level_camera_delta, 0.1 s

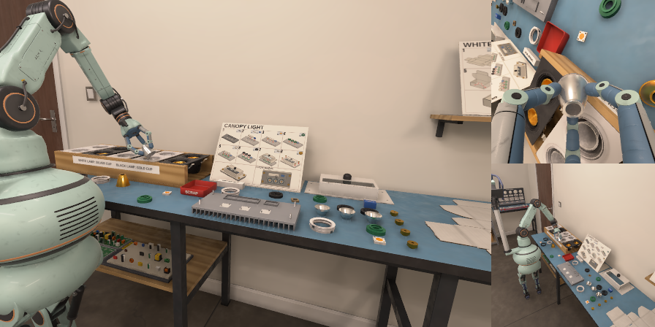R -419 197 1084, 63 74 -22, -70 67 24, 38, tips 0 -27 146, 22 14 146, -24 13 146. Base. Camera 1150, 1 22 98, 100 -3 0

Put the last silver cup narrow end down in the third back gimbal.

R469497542496500489485t500505498i493496498m508497497 B500500500
